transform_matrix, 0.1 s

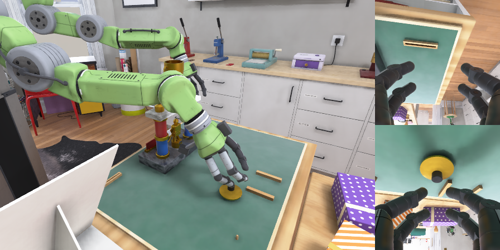R 746 -307 75, 59 -18 -79, 28 96 0, 26, tips 19 -21 145, 18 20 144, -18 20 144, -18 -20 144. L 669 151 113, 38 -20 -90, 48 88 0, 68, tips 18 42 146, 18 -42 146, -18 -42 147, -18 42 146. Base. Camera 621 -734 424, 1 90 -45, 100 -2 -1
right matrix: -0.756 0.284 0.590 0.746 0.223 0.959 -0.176 -0.307 -0.616 -0.002 -0.788 0.075; gripper: 0.026; thumb: 0.019 -0.021 0.145; index: 0.018 0.020 0.144; middle: -0.018 0.020 0.144; ring: -0.018 -0.020 0.144
left matrix: -0.792 0.477 0.382 0.669 0.431 0.879 -0.204 0.151 -0.433 0.003 -0.901 0.113; gripper: 0.068; thumb: 0.018 0.042 0.146; index: 0.018 -0.042 0.146; middle: -0.018 -0.042 0.147; ring: -0.018 0.042 0.146
base: 0.000 0.000 0.000

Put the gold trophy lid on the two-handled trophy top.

right matrix: -0.757 0.285 0.588 0.746 0.223 0.959 -0.176 -0.307 -0.614 -0.002 -0.789 0.075; gripper: 0.031; thumb: 0.019 -0.024 0.147; index: 0.018 0.024 0.146; middle: -0.018 0.024 0.146; ring: -0.018 -0.024 0.146
left matrix: -0.792 0.477 0.381 0.669 0.431 0.879 -0.204 0.151 -0.432 0.003 -0.902 0.113; ring: -0.018 0.042 0.147
